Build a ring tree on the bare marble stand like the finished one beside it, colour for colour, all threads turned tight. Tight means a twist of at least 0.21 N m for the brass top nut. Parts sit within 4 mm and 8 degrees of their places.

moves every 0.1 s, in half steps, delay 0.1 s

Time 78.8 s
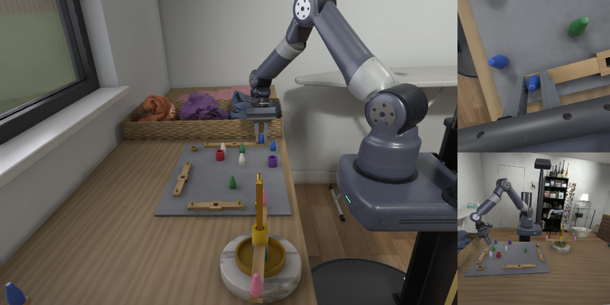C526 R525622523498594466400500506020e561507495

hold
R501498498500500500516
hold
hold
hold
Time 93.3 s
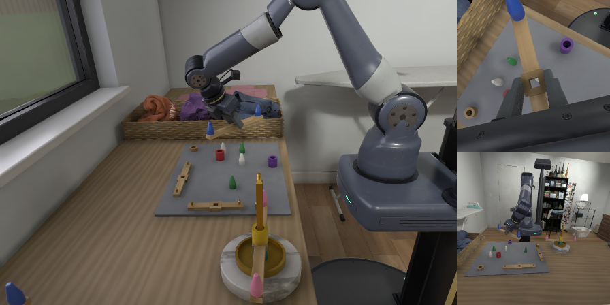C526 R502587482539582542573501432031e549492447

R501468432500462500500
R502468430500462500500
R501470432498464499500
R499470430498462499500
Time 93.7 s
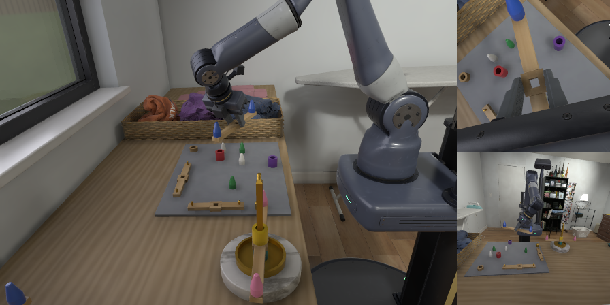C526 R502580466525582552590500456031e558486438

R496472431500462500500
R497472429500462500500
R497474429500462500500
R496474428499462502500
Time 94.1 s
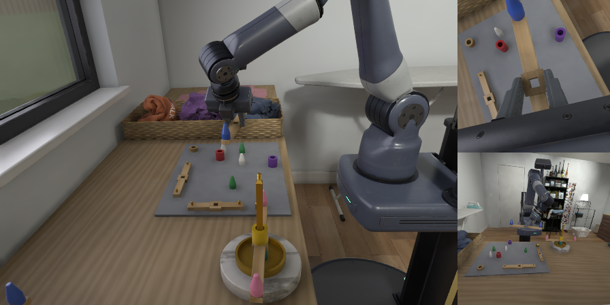C526 R501573449507582557599500487031e566482432

R496476428497462500500
R496476428498462499500
R496476428500462500500
R494478427500460500500
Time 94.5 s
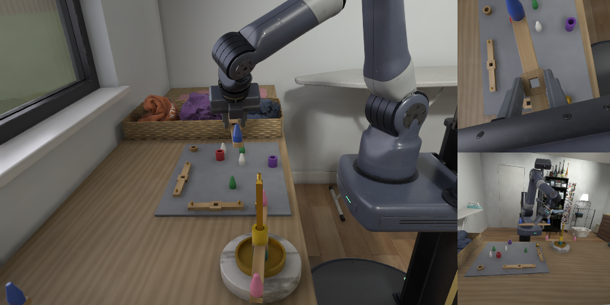C526 R500569434493582557599500513031e573480428

R496478428500462500500
R499480428500462500500
R500480426499462502500
R498482425497462500500
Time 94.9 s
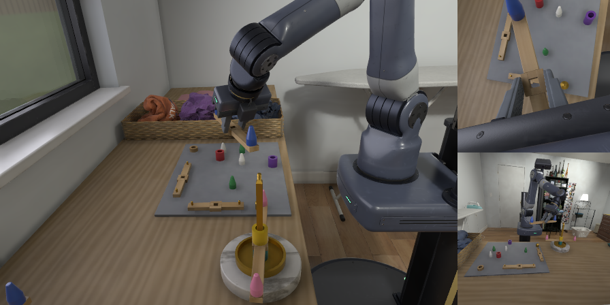C526 R499564416474582551590501544031e578479425

R498482425498462499500
R501482424500462500500
R502484423500462500500
R503486426500462500500
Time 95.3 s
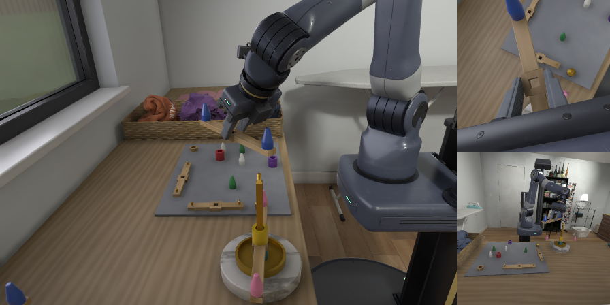C526 R499561399461582542573500568031e582478423

R503488426499462502500
R506490425499460502500
R507492427498460499500
R509496428498462499500
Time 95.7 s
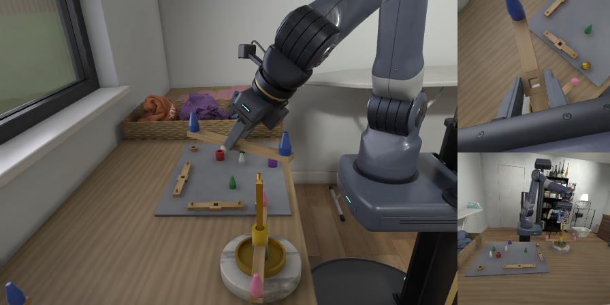C526 R500559384451582530553500585031e584478421

R511500427500462500500
R513504429500462500500
R512506436499464502500
R513510444497468500500
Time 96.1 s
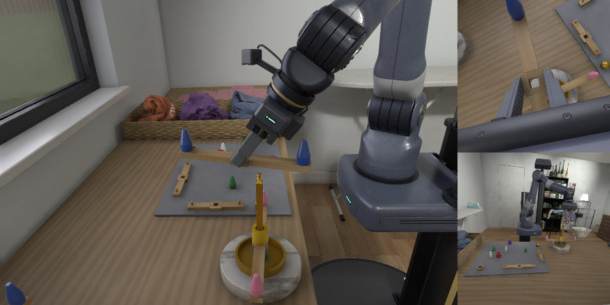C526 R502560368444582516527500596031e585479418

R511516460498476499500
R507518472500484500500
R503512487500492500500
hold
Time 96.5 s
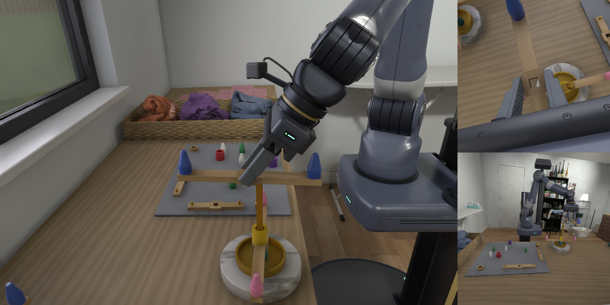C526 R504564361443582508514500599031e585479416

hold
hold
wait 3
R499498504
hold
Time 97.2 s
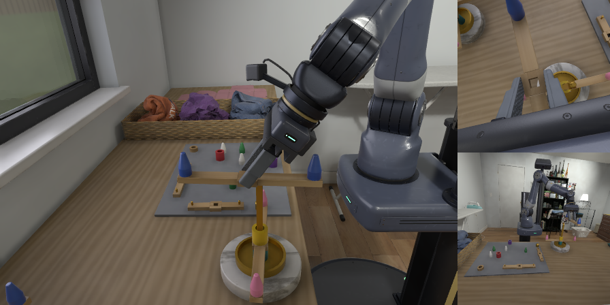C526 R504563361443582508514500599031e585479416

hold
hold
R508500519
R516500535
R521502545
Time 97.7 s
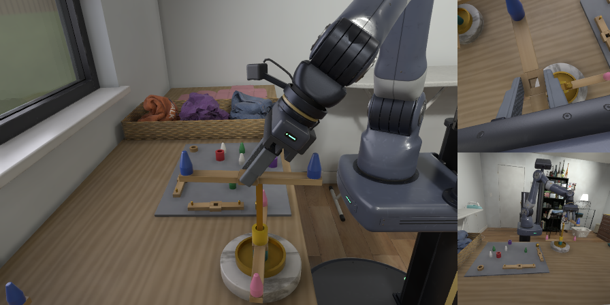C526 R505564365443582508514500599031e586478419

R522506546
R521510542
R517512534
R509518520
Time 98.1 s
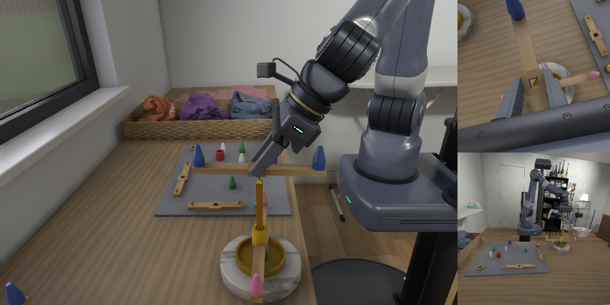C526 R509566373443582508514500599031e590477425

R503524510
R500528503
R502530501
R502534501
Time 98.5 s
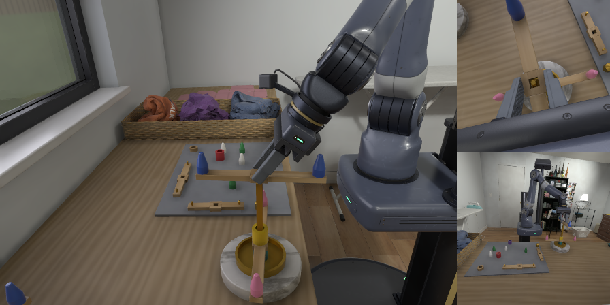C526 R510572374443582508514500599031e589477423

R500542503
R500560503
R502574501
R502578501
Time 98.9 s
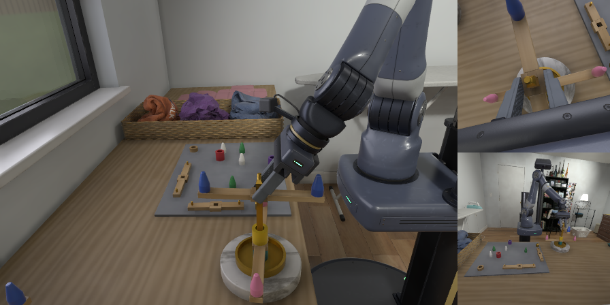C526 R509585374443582508514500599031e583480416

R502574501
R502558501
R502538501
R502518504
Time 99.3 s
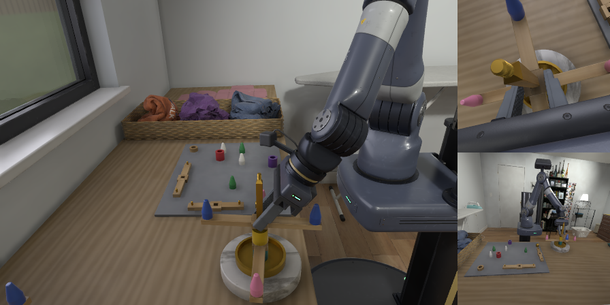C526 R509598374443582508514500599031e577484409

R502504504
hold
hold
R502498501500498500515
hold
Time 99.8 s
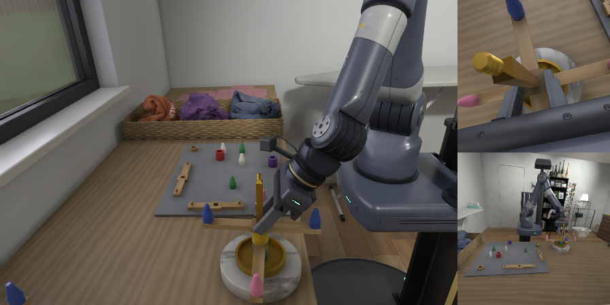C526 R509599374443582508514500599034e576484408

R502498501500500500500
hold
hold
hold
R510484500
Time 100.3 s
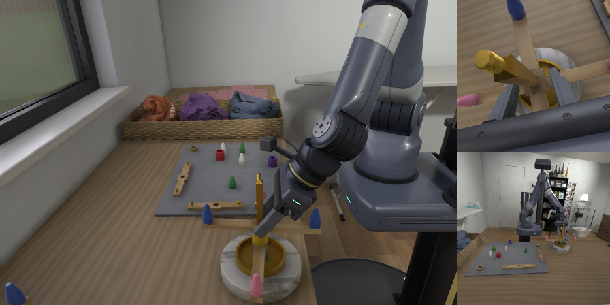C526 R509599374443582508514500599046e576484408

R521466499
R531446499
R532434498
R524424499500502500500
